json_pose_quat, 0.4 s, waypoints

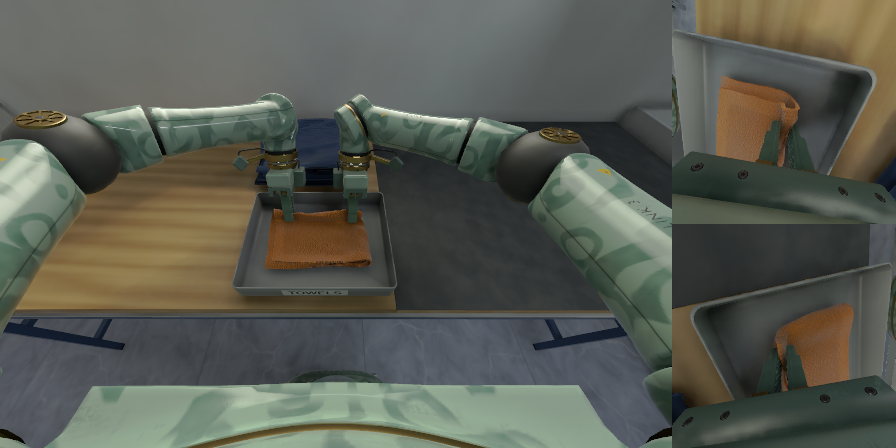R 487 -39 38, -38 0 -92, -92 0 38, 9. L 493 112 37, -38 -1 -92, 92 0 -38, 13. Base. Head 0 55. Camera 158 0 473, 57 0 -82, 0 -100 0
{"right": {"position": [0.487, -0.039, 0.038], "rotation": [0.135, 0.694, -0.693, -0.139], "gripper": 0.009}, "left": {"position": [0.493, 0.112, 0.037], "rotation": [0.134, -0.694, -0.693, 0.141], "gripper": 0.013}, "base": [0.000, 0.000, 0.000], "head": [-0.001, 0.959]}

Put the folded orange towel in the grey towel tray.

{"right": {"position": [0.489, -0.039, 0.038], "rotation": [0.134, 0.693, -0.695, -0.139], "gripper": 0.005}, "left": {"position": [0.495, 0.112, 0.038], "rotation": [0.133, -0.694, -0.693, 0.139], "gripper": 0.008}}
